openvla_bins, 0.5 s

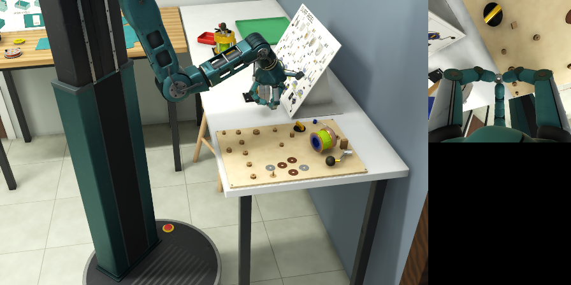R 182 -122 1528, 4 81 59, -72 43 -55, 16, tips 0 -17 136, 13 7 136, -15 9 137. Base. Camera 883, -3 -82 -57

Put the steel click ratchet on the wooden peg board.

125 168 151 127 141 139 2 128 128 128 128 128 128 128 128 128 128 128 128
